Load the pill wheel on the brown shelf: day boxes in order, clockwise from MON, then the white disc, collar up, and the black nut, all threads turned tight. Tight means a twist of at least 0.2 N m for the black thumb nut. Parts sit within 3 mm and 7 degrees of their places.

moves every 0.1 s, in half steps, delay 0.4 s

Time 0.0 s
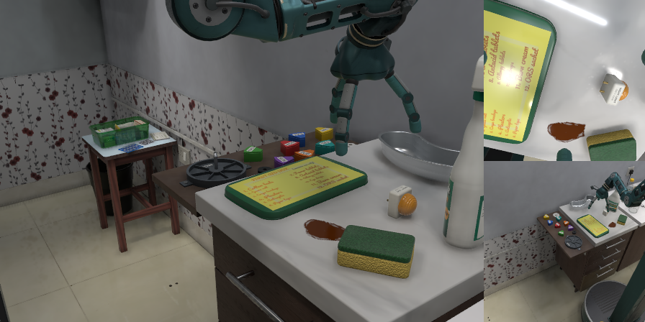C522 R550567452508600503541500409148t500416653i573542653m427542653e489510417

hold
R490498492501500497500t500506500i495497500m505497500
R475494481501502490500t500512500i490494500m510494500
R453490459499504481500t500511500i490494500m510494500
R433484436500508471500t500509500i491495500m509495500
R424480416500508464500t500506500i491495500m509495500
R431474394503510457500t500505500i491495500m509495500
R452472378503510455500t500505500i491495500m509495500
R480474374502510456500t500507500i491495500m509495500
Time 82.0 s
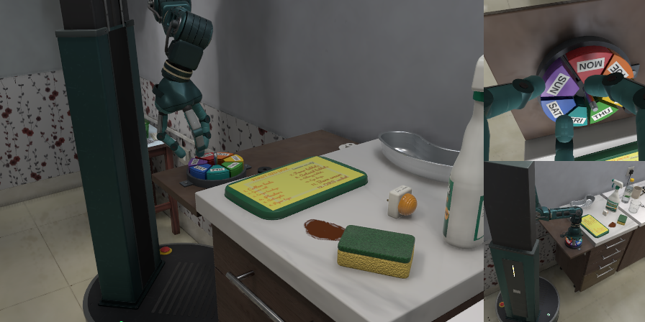C522 R473589501524597490597476500041t500471652i525515652m475514651e455521572

R614502544436416505500
R615502543445416510500
R616504541455416517500
R619502541465418527500
R619502539472418537500
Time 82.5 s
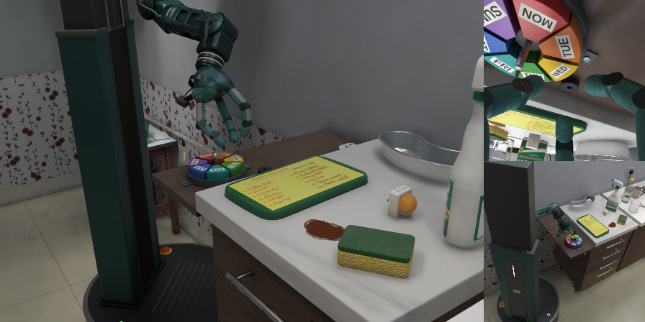C522 R495587509537584460580492559044t500470653i526515652m474515652e443520588

R612504534482420544500
R605506533489422551500
R595506529495430551500
R586508523500434548500
R579510522505438547500
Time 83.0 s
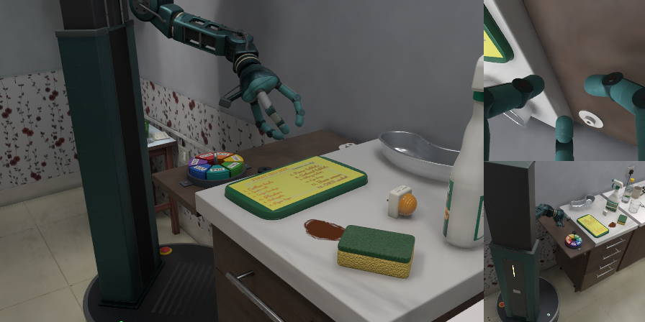C522 R528587521550580467507534594044t500470653i526515652m474515652e446521580

R578510523507438547500
R577510525509438548500
R561508518510450538500
R538506512509466525500
R516504507506482514500
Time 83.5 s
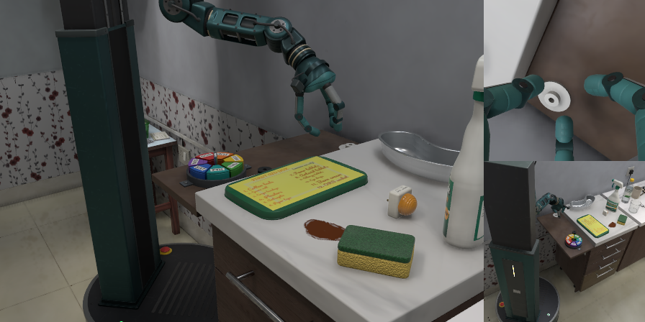C522 R549590528527595488445526580044t500470653i526515652m474515652e465521572

R506500503
hold
hold
hold
hold
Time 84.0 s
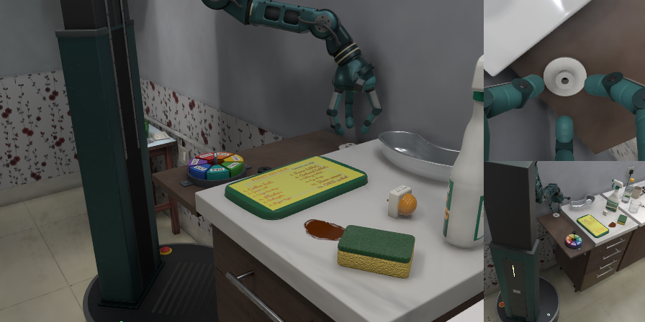C522 R562592533500600500415500553044t500470653i526515652m474515652e488513564

hold
R500502500
hold
hold
R500516500t500502500i499499500m501500500
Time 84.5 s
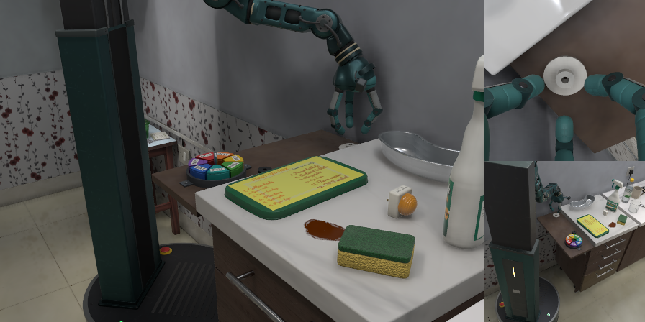C522 R562592533500600500416500554044t500470653i526515652m474515652e488513564

R500532500t500505500i496498500m504498500
R500540500t500505500
R501538499t500505500i496498500m504498500
R500530500t500505500i496498500m504498500
R500518500t500505500i496498500m504498500
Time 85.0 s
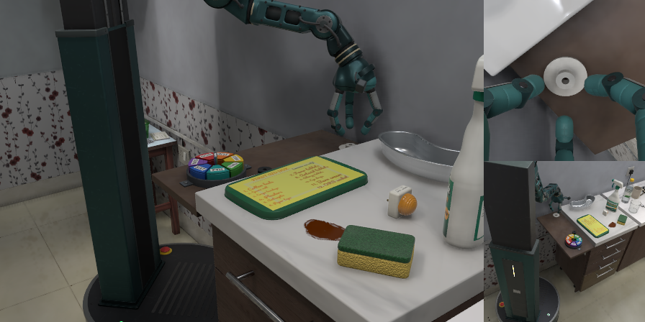C522 R562593533500600500416500553044t500470653i526515652m474515652e489513564

R499508501t500505500i496498500m504498500
Rt500505500i496498500m504498500
Rt500505500i496498500m504498500
Rt500505500i496498500m504498500
Rt500505500i496498500m501500500
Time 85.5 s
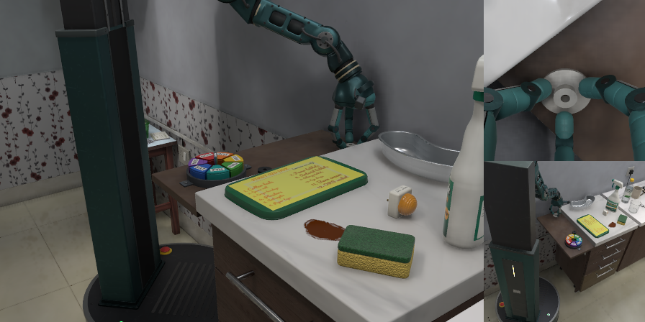C522 R562602533500600500416500554030t500478653i521512652m479512652e494510562

Rt500501499i499499499m502499499
Rt500504498i495497497m506497497
Rt500506496i492495495m510494495
Rt500506497i492496496m509495496
hold
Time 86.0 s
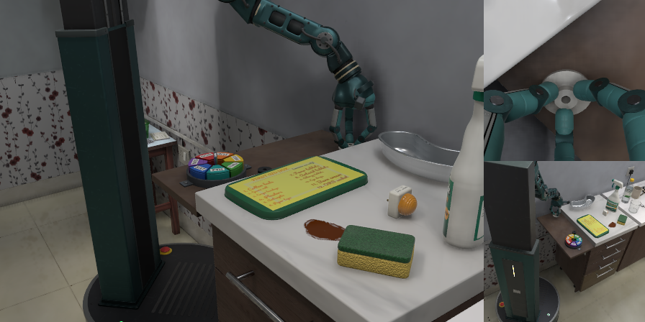C522 R562602533500600500416500553019t500485653i516509653m482510653e494510562

hold
R500490500e503488500
R500476500e503474500
R501466499e503464500
R500470500e503470500
R500484500e500484500
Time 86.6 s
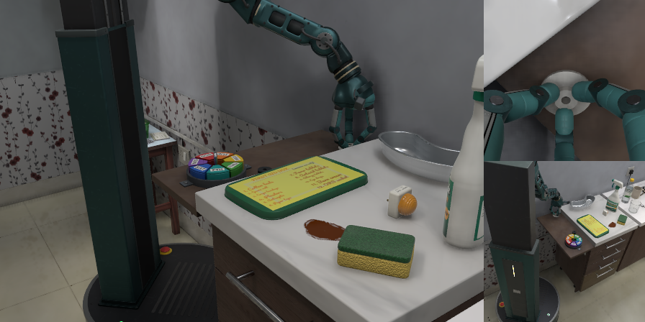C522 R562602533500600500416500554017t500486652i515509651m484509652e494510562

hold
hold
hold
hold
R500490500
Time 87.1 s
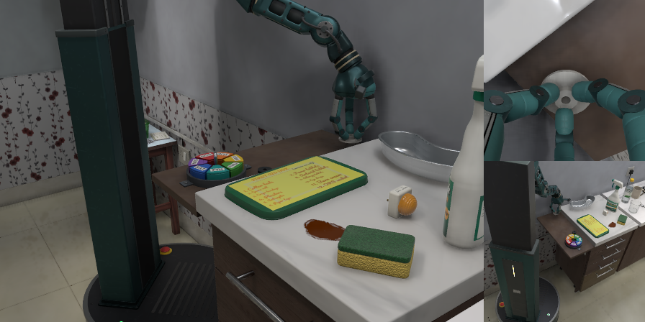C522 R562596533500600500416500554017t500486652i515509651m484509652e494503562

R499480499499500499500
R490466496497504494500
R474456492494508486500
R452456483488516472500
R433464477484524462500
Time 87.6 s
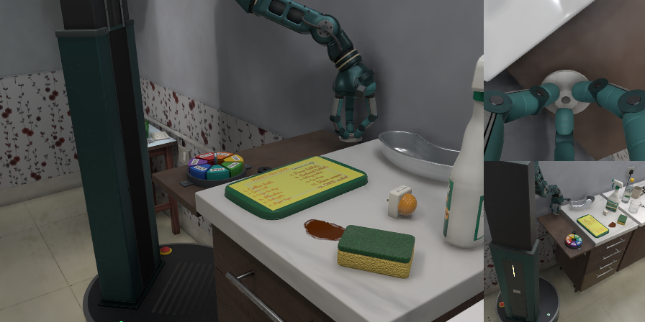C522 R562594533501600500416501553017t500486652i515509651m484509652e492505562

R431478477484526462500
R439490476486522469500
R446500478486520472500
R446502478487520473500
R439504476488522475500
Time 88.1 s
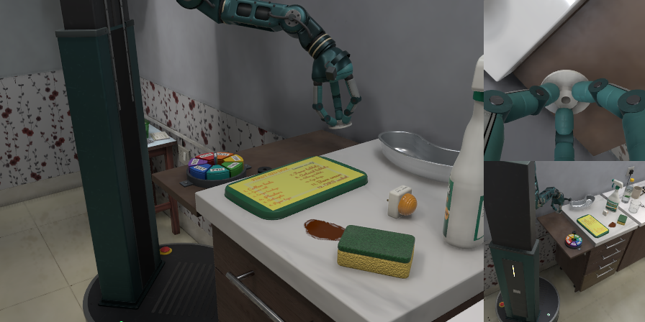C522 R552585529521597490426523563017t500486652i515509651m484509652e471513569

R433502474490526476500
R428500474490528476500
R418498467493532482500i493497497
R403498458497536489500
R399500454506540500500
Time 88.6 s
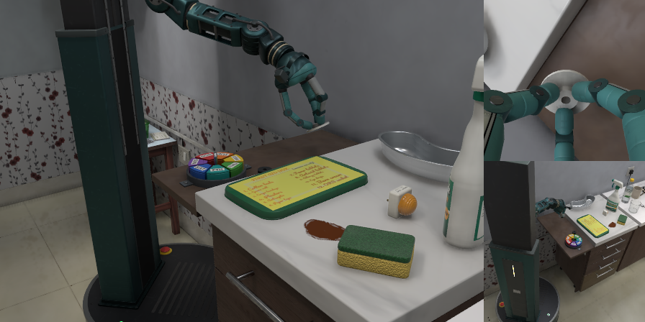C522 R537584522540588473447546572017t500486652i515509651m484509652e452515578

R406500456514538511500
R415500458521536518500
R426500464526532520500
R433500468530528521500
R438500469533524521500
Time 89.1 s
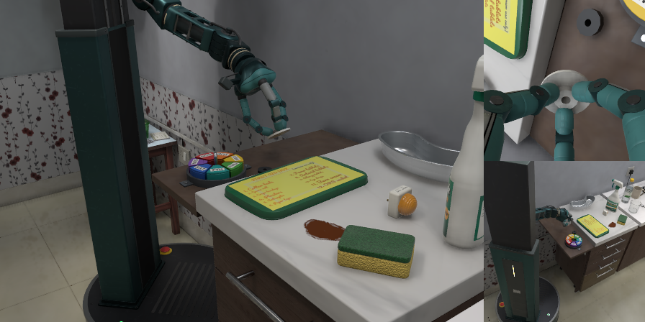C522 R513584512537584460476550583017t500486652i515509651m484509652e442514586

R438500469536524521500
R436502468540526522500i493497498
R445502471537522519500i493497498
R462500479527516513500i493497497
R479500490516508507500
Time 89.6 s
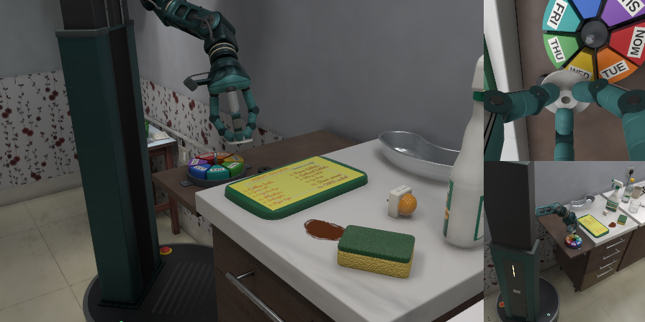C522 R492585503511597480495521598017t500486652i515509651m484509652e448515584

hold
Ri493498497
Ri493498497
Ri493498497
R500506500i493498497
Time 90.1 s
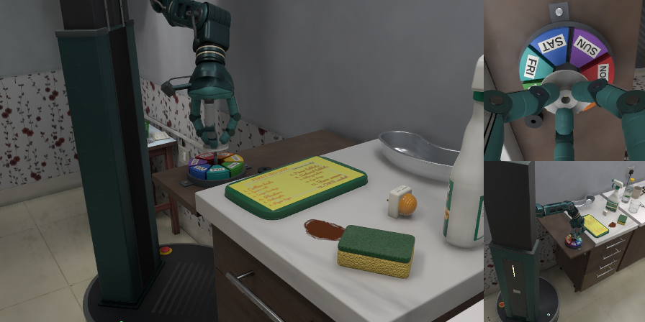C522 R483585499500600500506500600017t500486652i515508652m484509652e455515574

R500514500i493498497
R500518500503502500500i493498497
R500514500i493498497
R500512500500500500500i493498497
R500514500i493498497
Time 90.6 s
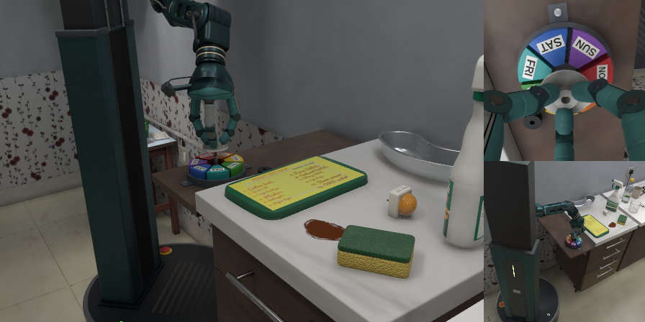C522 R483586499500600500506500600017t500486652i515508652m484509652e455515574

R500518500i493498497m508495496
R501518499i493498497
R501516499i493498497m508495496
R500512500i493498497m508495496
Ri493498497m508495496
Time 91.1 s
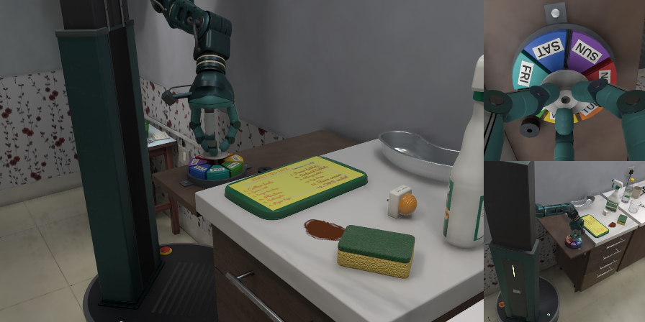C522 R483590499500600501507499600017t500486652i515508652m484509652e455515573

Rt500504498i494498497m507495496
Ri494498497
Ri494498497
Ri494498498
Ri494498497
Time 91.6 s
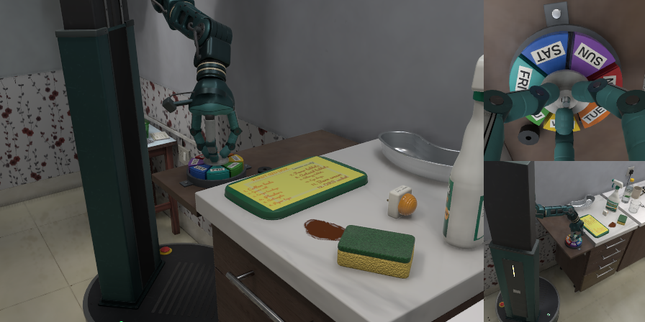C522 R483593499500600501507499600017t500486652i515509652m484509652e456515572

Ri494498497
Ri493498497m508495496
Ri493498497
Ri493498497
Rt500505498i493498497m508495496
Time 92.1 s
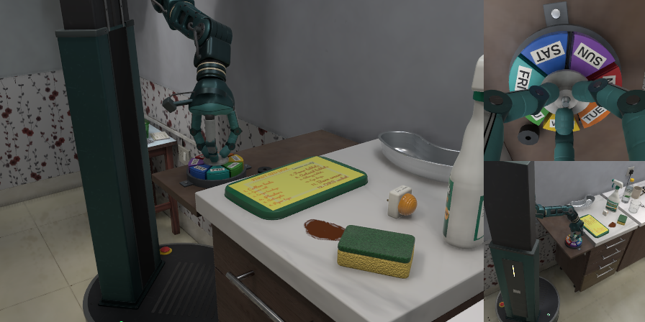C522 R483593499500600501507499600017t500485652i515509652m484509652e456515572

Ri493498497m508495496
Rt500504498i495498498m506496497
Rt500501499i499499499m502499499
Rt500499500i501500500m499500500
Rt500498500i501501500m499501500
Rt500498500i502501500m498501500
Rt500497500i502501500m498501500
Rt500492500i505503500m495503500
Rm496502500
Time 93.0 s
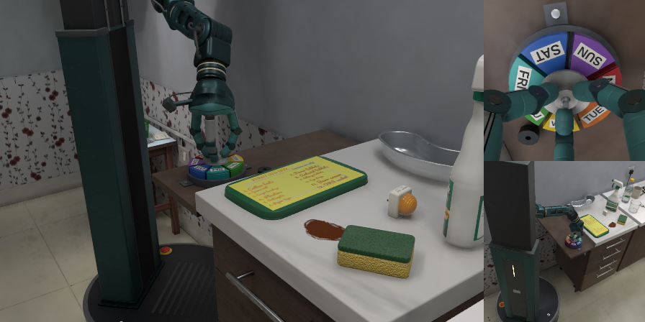C522 R483593499500600501507499600019t500484652i516509652m483510652e456515572

hold
Rt500496500i503502500m498501500
R501494501t500492500i507504500m494504500
R508484500500502500500t500491500i508505500m492504500
R530476498500508500500
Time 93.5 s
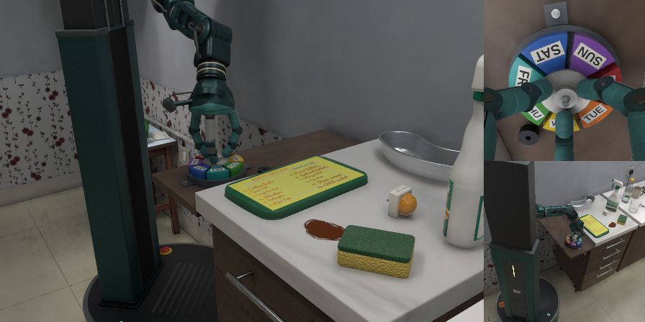C522 R483593499500600501507499600032t500476652i521512652m478513652e456515572

R558478495500516500500
R593496494500524500500
R610512493499528501500
R599516493497524500500
R569514495499516499500
